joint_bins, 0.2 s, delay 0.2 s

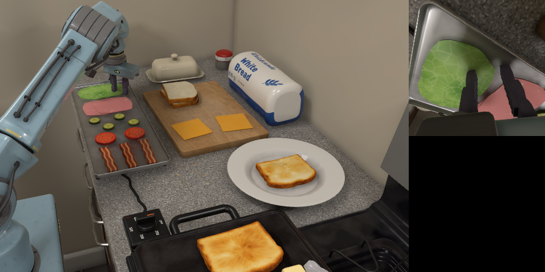R joints -40 58 39 63 -56 80 9, 408 560 33, -2 4 -100, 70 -71 -4, 30. Torso joints 525. Base. Camera 226 -695 626, 30 80 -52, 94 -35 1

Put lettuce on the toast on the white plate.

128 127 128 128 128 128 128 76 128 128 128 128
